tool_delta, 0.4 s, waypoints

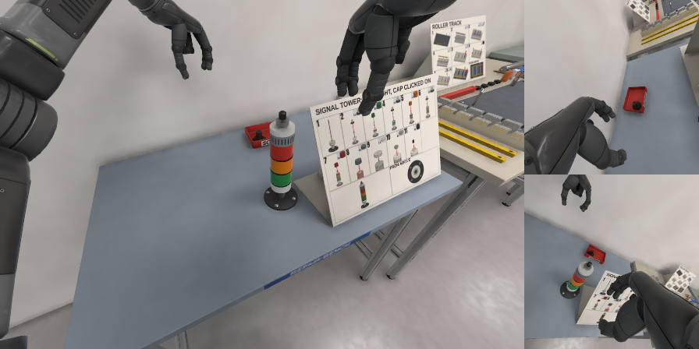R 126 118 288, 0 100 0, -6 0 100, 46, tips 15 16 124, 24 77 125, 7 77 125, -10 40 66, -22 39 60. L -169 143 554, 0 100 0, -48 0 -88, 60, tips 15 -9 124, 23 -84 126, 6 -84 125, -10 -40 66, -21 -39 59. Base. Head 13 31. Camera 467, -3 67 74, 100 4 0

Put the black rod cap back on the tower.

done
